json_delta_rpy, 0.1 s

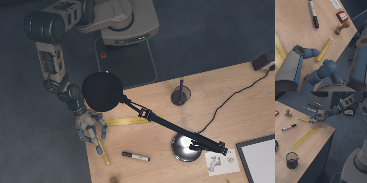R 618 -224 52, 74 20 -64, 27 -96 0, 25, tips 0 -22 158, 128 0 134, 0 22 158, 24 0 104. Camera 694 -45 1011, -26 5 -97, 23 97 -1

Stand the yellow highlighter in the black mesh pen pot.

{"arm": {"position": {"x": 0.7, "y": -1.1, "z": -1.9}, "rotation": {"roll": 0.1, "pitch": -0.3, "yaw": -0.6}, "ring": {"ring_x": -0.2, "ring_y": 0.0, "ring_z": -2.0}}}
